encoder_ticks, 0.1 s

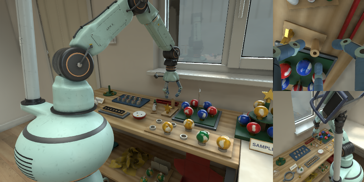R joints 18 40 92 4 41 -8, 501 -174 102, 0 0 -100, 98 -22 0, 58, tips 0 -37 147, 32 19 146, -32 18 147. Torso joints 267. Base. Camera -394 -516 450, 79 52 -32, 54 -84 -4
2255,2500,3091,2090,2511,1954,58,0,-37,147,32,19,146,-32,18,147,267,0,0,2048

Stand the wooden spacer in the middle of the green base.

2260,2498,3088,2091,2516,1948,53,0,-32,147,28,17,146,-28,16,147,267,0,0,2048
